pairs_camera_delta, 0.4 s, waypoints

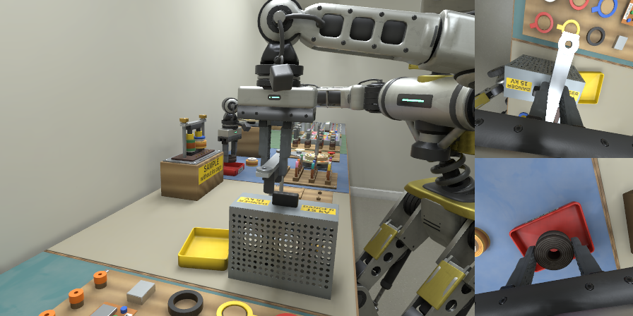R -31 0 1256, -2 98 22, -48 18 -86, 53. L 57 13 488, -2 97 22, -95 -9 30, 17. Base. Camera 335, 2 -98 -22

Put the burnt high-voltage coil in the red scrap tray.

R: position x=-1 y=+39 z=+9 rotation rx=+0.0 ry=+0.1 rz=+0.1 grip=-10 | L: position x=+0 y=+0 z=+0 rotation rx=-0.1 ry=+0.0 rz=+0.0 grip=-17 | base forward=+0 left=+0 turn_left=+0.0
